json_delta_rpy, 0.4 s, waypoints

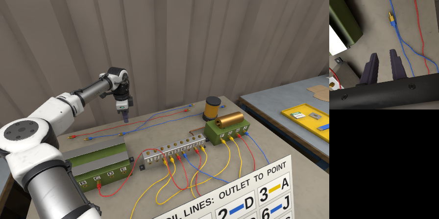R 839 -65 147, 0 1 -100, 98 -20 0, 23. Base. Camera 250 -32 629, 74 -30 -61, -37 -93 0

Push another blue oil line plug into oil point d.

{"arm": {"position": {"x": 44.2, "y": 32.9, "z": -84.3}, "rotation": {"roll": -0.1, "pitch": -0.4, "yaw": 17.2}}}
